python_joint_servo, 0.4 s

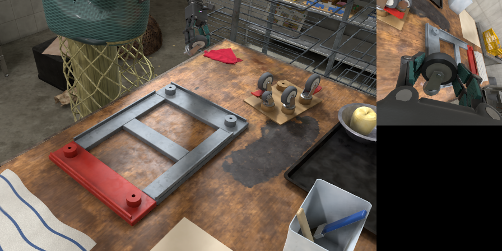R joints 128 16 51 135 -97 -96 -53, 552 -129 212, 45 -64 -63, -45 -77 46, 73. Torso joints 687. Base. Camera 1150 -1323 876, -36 69 -63, 87 49 4
arm.servo_j([2.226, 0.286, 0.887, 2.363, -1.688, -1.677, -0.928])
arm.gripper.move(0.073)
torso.move(0.687)
base.move(0.000, 0.000, 0.000)

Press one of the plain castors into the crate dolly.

arm.servo_j([2.299, 0.157, 0.757, 2.365, -1.623, -1.666, -0.600])
arm.gripper.move(0.063)
